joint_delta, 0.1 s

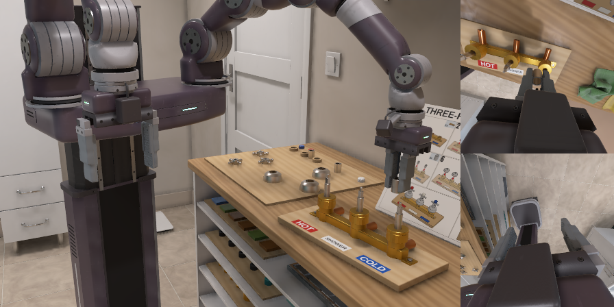R joints 3 2 34 113 0 31 -3, 359 -207 260, 0 0 -100, 0 -100 0, 94. L joints 13 51 21 63 0 46 73, 550 301 160, -1 0 -100, 100 -7 -1, 20. Torso joints 856. Base. Camera 1013 -526 491, -74 61 -29, 64 77 -1

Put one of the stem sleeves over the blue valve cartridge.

R500499500501501500499500 L475527478464499527572480 B500500500
